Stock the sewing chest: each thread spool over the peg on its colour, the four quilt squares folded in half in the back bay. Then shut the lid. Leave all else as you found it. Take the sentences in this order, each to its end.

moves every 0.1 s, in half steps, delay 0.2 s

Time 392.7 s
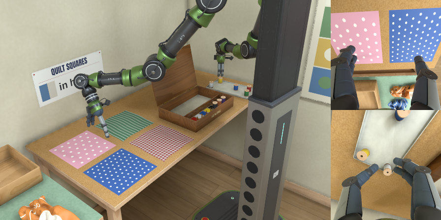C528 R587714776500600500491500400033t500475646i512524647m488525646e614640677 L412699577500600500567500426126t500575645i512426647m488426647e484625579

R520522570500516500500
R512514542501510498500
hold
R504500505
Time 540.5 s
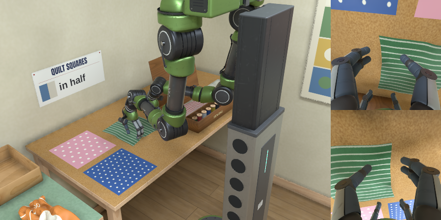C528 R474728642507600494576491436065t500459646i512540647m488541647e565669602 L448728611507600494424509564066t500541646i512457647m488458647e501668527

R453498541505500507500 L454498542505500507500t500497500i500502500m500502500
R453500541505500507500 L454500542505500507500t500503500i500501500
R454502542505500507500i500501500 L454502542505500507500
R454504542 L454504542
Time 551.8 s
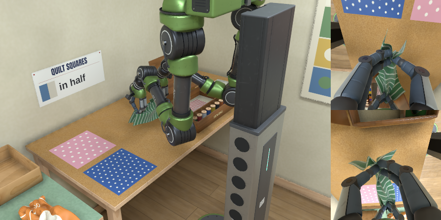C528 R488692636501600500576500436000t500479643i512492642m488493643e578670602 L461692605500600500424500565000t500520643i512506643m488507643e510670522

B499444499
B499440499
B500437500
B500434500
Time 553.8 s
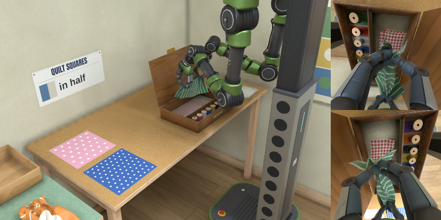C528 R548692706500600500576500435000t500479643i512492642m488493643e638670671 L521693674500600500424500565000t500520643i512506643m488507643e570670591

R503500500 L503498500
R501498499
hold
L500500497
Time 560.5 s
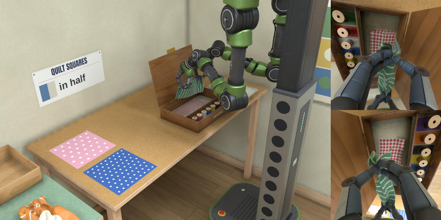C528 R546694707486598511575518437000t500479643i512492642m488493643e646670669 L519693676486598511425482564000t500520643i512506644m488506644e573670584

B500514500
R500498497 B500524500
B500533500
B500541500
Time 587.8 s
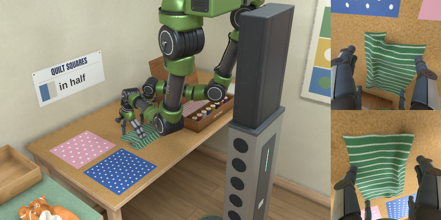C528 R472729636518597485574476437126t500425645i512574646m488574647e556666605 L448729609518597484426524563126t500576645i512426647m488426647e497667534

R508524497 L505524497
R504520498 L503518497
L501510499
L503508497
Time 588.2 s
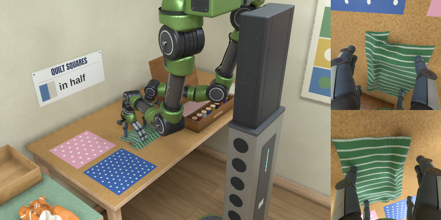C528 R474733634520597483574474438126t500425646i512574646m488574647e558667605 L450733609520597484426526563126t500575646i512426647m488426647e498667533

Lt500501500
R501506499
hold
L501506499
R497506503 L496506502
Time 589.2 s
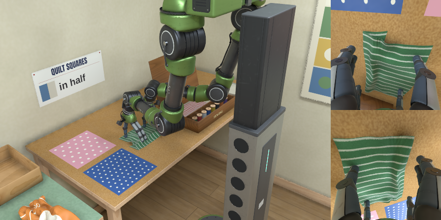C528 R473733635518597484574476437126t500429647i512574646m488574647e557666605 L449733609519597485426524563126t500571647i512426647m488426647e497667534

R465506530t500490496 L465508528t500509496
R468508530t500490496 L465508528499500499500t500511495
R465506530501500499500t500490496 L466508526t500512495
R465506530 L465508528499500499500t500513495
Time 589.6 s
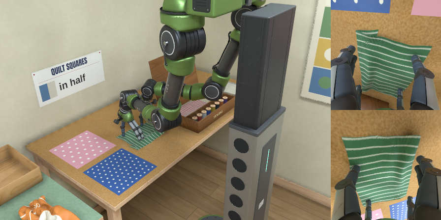C528 R469733639518597485574476437126t500429647i512574646m488574647e552664608 L445733613518597485426524563126t500569648i512426647m488426647e494665539

R465506530t500491497 L465508528t500512495
R465504530500500500500 L465508528500500500500t500511494
R466504529 L466506526
R466506529 L466506526
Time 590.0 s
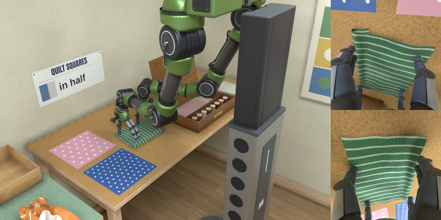C528 R463734644518597486574477437126t500424645i512574646m488574647e546662611 L439733618518597486426523563126t500574646i512426647m488426647e490662544

R466506529t500496498 L466504526
R469506529t500497498 L467504525t500504498
R473506524499500499500 L470504522
R480506520 L477504517500500500500t500503500
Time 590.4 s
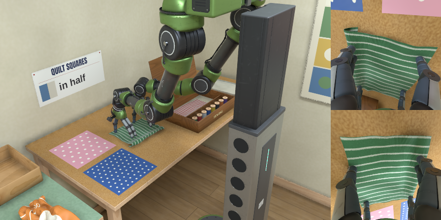C528 R458733648517598486574478437126t500423645i512574646m488574647e540658614 L434734622517598486426522563126t500579643i512426647m488426647e486659549

R487506512t500495497 L485504511t500502500
R493506507 Lt500502500
Lt500502499
Lt500502498
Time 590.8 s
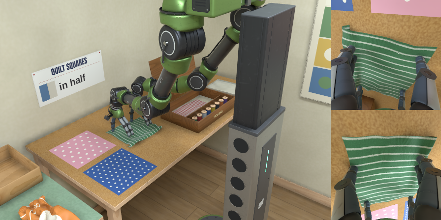C528 R454734652516598486575478437126t500425646i512574646m488574647e535655616 L430734625517598487426521563126t500578645i512426647m488426647e483657552

hold
Rt500495498
R501500501 Lt500502498
R503490500
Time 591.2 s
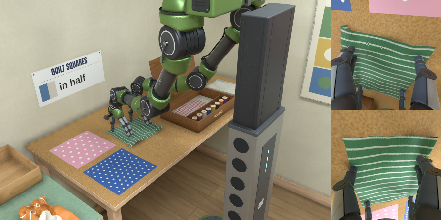C528 R453734652517598486575478437126t500425645i512574646m488574647e535655616 L430734625516598487426521563126t500576645i512426647m488426647e482657552

R504482498 Lt500502499
R505474497
R514474491500500500500t500503502
R529480483t500504502
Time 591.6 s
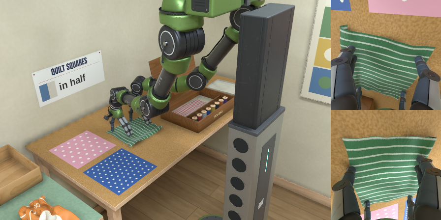C528 R454733652517597486574478437126t500421643i512574646m488574647e535655616 L430734625516598487426521563126t500575644i512426647m488426647e482657552

R541488478t500504502 Lt500503500
R548498476 Lt500502500
R543508479
R533518484
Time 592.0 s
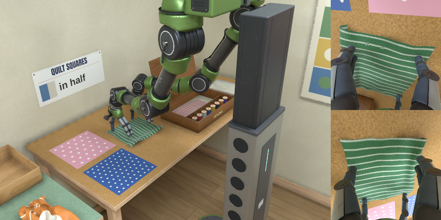C528 R457729650517598486574478437126t500424645i512574646m488574647e540658614 L430734625516598487426521563126t500576645i512426647m488426647e483657552

R519524490
R511528494
R503522497 L500504497497500497500
R501514499
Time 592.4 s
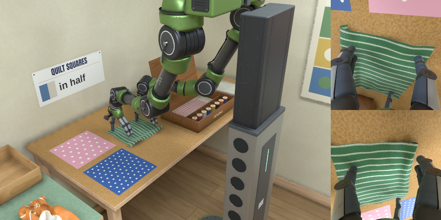C528 R463732647517597486574478437126t500424645i512574646m488574647e546661612 L430734625516598487425521563126t500575646i512426647m488426647e483657552

hold
hold
hold
R497506503 L497506500
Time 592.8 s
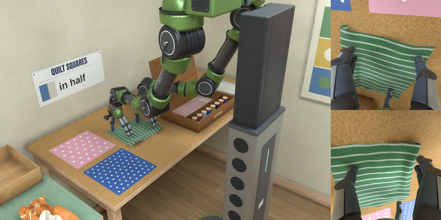C528 R463734647516598486575479437126t500425645i512574646m488574647e546662612 L430734625516598487426521563126t500576645i512426647m488426647e482656553

R492506506 L495506503t500501499
R485506514 L489506506
R480506517 L485506511
R474506520t500495498 L481506512
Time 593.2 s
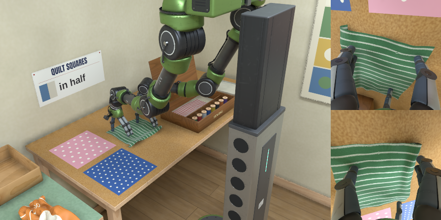C528 R463734648516598487575479437126t500427646i512574646m488574647e546661612 L429734626516598487426521563126t500575646i512426647m488426647e482656553

R472506523t500494498 L478506515499500499500t500506498
R470506524499500499500t500492497 L478506515
R472506523t500491496 L478506515t500509497
R473506524t500491496 L480506514t500509496
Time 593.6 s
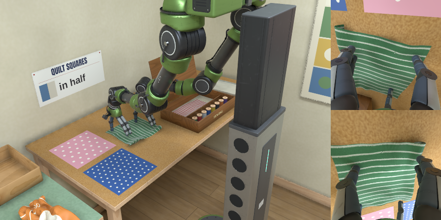C528 R459734650516598487575479437126t500430648i512574646m488574647e541659614 L427734627516598487426521563126t500570647i512426647m488426647e480654556

R473506524t500491496 L480506514t500511496
R473506524 L480506514499500499500t500509496
R472506523t500493497 L480506514t500509496
R472506523t500493497 L480506514
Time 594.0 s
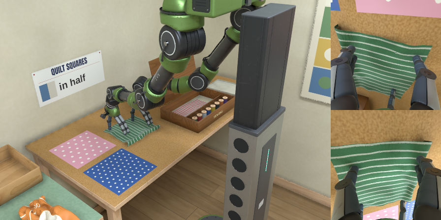C528 R454734654515598487575480437126t500426646i512574646m488574647e534655617 L424734630516598487425520564126t500574647i512426647m488426647e476650560

R473506524 L480506514t500507496
R477506523499500499500 L482506511
R481504518 L485506508
Rt500496498
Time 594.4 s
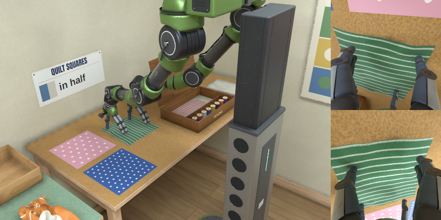C528 R450734657515598487575480437126t500424645i512574646m488574647e530651620 L421734632516598488425520564126t500576645i512426647m488426647e473646563

Lt500505498
L499504499
Rt500496498 Lt500504498
hold
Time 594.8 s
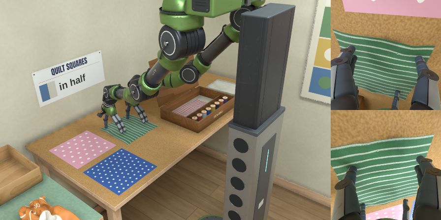C528 R448734659515598487575480437126t500424645i512574646m488574647e527648622 L419734634515598488425520564126t500577645i512426647m488426647e471644565

Rt500497498 Lt500504498
R501500501 L500498497
R503490500 L500490497
R503480500 L500480497t500504499
R503470500t500498499 L500472497
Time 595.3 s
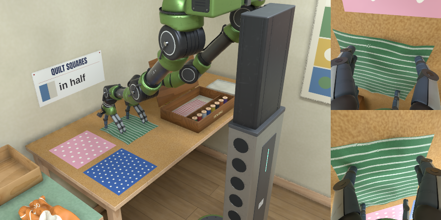C528 R447734660515598487575480437126t500424645i512574646m488574647e527648622 L419734634516598488425520564126t500576645i512426647m488426647e471644565

R503470497t500502501 L504470496t500497502
Rt500503502 Lt500495502
R503488497t500503502
Rt500502501
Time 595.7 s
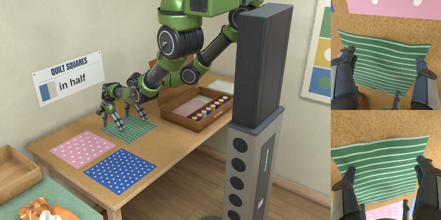C528 R447730660516598486575479437126t500422644i512574646m488574647e528649621 L419731634516598487426521563126t500579644i512426647m488426647e472645564

hold
hold
hold
R503496497501500501500t500504500i500495500m500496500 L503496497501500501500t500496500i500504500m500504500
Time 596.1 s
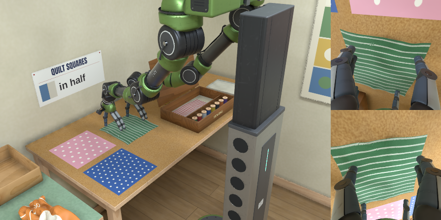C528 R447730660516598486575479437126t500425645i512574646m488574647e528649621 L419730634517598487426521563126t500575646i512426647m488426647e473646563

R505492497t500512500i500487500m500488500 L503492497t500488500i500512500m500512500
R505490497503500503500t500512500i500488500 L504490496502500504500t500488500
R505488497503500503500t500511500i500488500m500490499 L504488496503500505500t500489499i500510499m500510499
R505488497504500504500t500511500i500488500m500490500 L505488494t500489499i500510499m500510499
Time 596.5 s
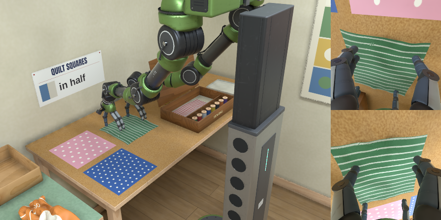C528 R447729660516598487575480437115t500433646i512565647m488566647e529650621 L419729634516598487426521563115t500567646i512435647m488435647e473646563

R504488498504500504500t500511500i500488500m500489500 L505488494504500504500t500489500i500511500m500511500
R506488500504500504500t500511500i500488500m500489500 L505488494504500504500t500488500i500512500m500512500
R506490500504500504500t500511500i500488500m500489500 L507490495504500504500t500487500i500512500m500512500
R507492498503500505500t500511500i500488500m500489500 L507490495503500505500t500488500i500512500m500512500
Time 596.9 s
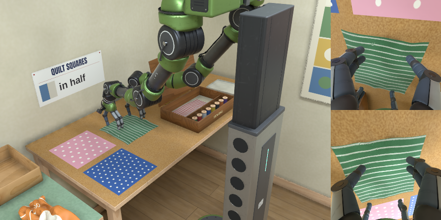C528 R448728660514598489575482436088t500446646i512550647m488553647e531652620 L419728633514598489425518564089t500554645i512447647m488447647e475649561

R506492500503500505500t500511500i500488500m500489500 L507492495503500505500t500488500i500512500m500512500
R506494500t500511500i500488500m500488500 L507492495t500488500i500512500m500512500
R506494500504500504500t500512500i500495500m500488500 L507494495504500504500t500489500i500512500m500512500
R506494500504500504500t500505500i500495500m500494500 L507496495504500504500t500492499i500506499m500506499
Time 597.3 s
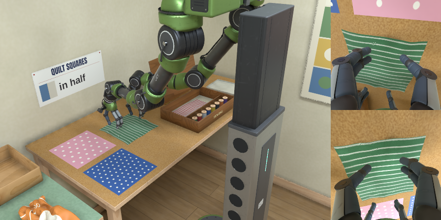C528 R449726660511599491575486436062t500460646i512536647m488540647e534654618 L420726633511599491425514564060t500539645i512462647m488462647e477652558

R504496498504500504500t500506500i500496500m500495500 L507496495504500504500t500498500i500503500m500502500
R504496498503500505500t500504499i500496499m500497499 L508498494503500505500t500493499i500505499m500505499
R507498498t500514497i500490498m500489498 L507498495t500484495i500513497m500513497
R506500500504500504500t500505499i500496499m500496499 L507498495503500505500t500496500i500503500m500503500
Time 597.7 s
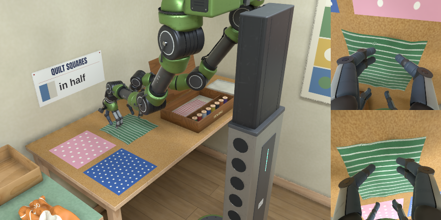C528 R449726660509599493576489436045t500468646i512530647m488531647e536655617 L421726632509599493424511564043t500530645i512470646m488469646e479654556

R506500500504500504500t500498501i500501501m500500501 L507500495504500504500t500506501i500497501m500497501
R506502500504500504500m500503501 L508502494504500504500t500510503m500494502
R506502500504500504500 L510502495504500504500
R507504501503500505500t500498500 L510502495
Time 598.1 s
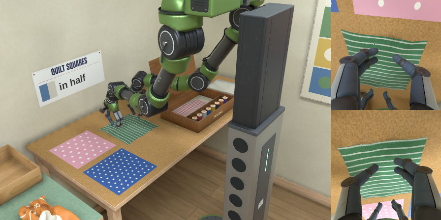C528 R449726660507600495576492435036t500473645i512526646m488527646e538657616 L422726632506600495424508565035t500526645i512474646m488473646e481656554

R507504501503500505500m500501500 L510504495504500504500
R507504501503500505500 L510504495
R506506500504500504500 L510506495503500505500
R506506500504500504500 L510506495503500505500
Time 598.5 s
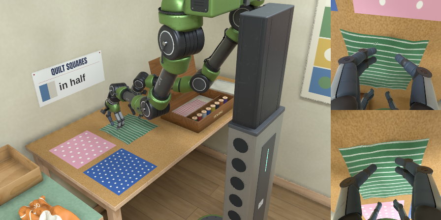C528 R450727660504600497576495435040t500471646i512528647m488528647e540658616 L423727631504600497424505565041t500530646i512472646m488472647e483657551

R506508500 L510508495503500505500
R506506500503500503500 L508506497
R506506500503500503500 L508506497503500503500
R504504501
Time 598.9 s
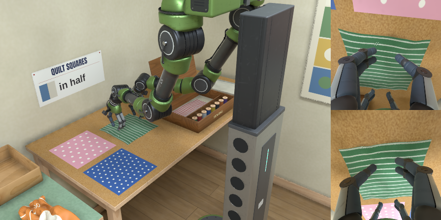C528 R451728660502600499576498435041t500470646i512528647m488528647e542659615 L424728631502600499424502565041t500530646i512472646m488472647e485659549

hold
hold
hold
R501504499 L501504499
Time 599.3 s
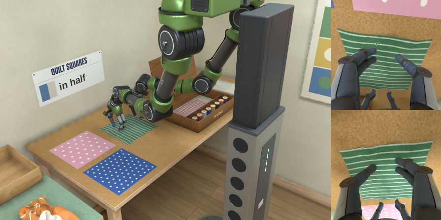C528 R451729661501600500576499435041t500470646i512528647m488528647e542660614 L425729631501600500424501565041t500530646i512472646m488472647e486660548

R501508499 L501508499
R501516499 L500516497
R503522497 L500522497
R501526499 L501526499
R501528499 L501528499
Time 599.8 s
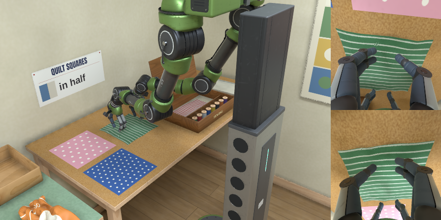C528 R451730661501600500576499435041t500470646i512528647m488528647e542659614 L425730630501600500424501565041t500530646i512472646m488472647e486660549

R501528499 L501528499
R501528499 L501528499
R501522499 L501522499
R501518499 L501518499
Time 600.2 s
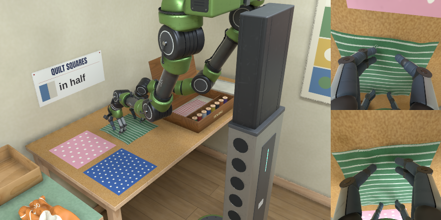C528 R451735661501600500576499435041t500470646i512528647m488528647e541659615 L425735630501600500424501565041t500530646i512472646m488472647e485659549

hold
hold
hold
Ri500501500
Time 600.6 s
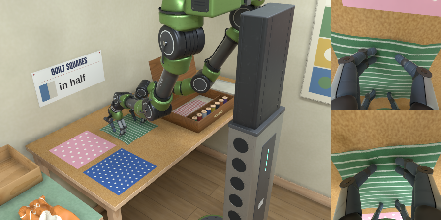C528 R451737661501600500576499435041t500470645i512528647m488528646e540658615 L424737630501600500424500565041t500529646i512471646m488471647e485658550

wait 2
R505510497t500505500i500496500m500495500 L505510497t500495500i500504500m500505500
R508510494 L508510494
R511510491 L509510492
R512510489t500505500i500495500 L511510491t500495500i500505500m500505500
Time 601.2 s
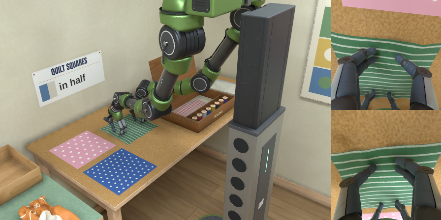C528 R451737661501600500576499435041t500471645i512528646m488529646e540658616 L424737630501600500424501565041t500529645i512471646m488471647e485658551

R512510489i500495500m500495500 L512510489t500494500m500505500
R512510489t500506500i500495500m500495500 L512510489i500505500m500505500
R512510489499500499500i500495500 L512510489t500493499i500505500m500505500
R514510491i500495500m500495500 L513510488i500505500m500505500
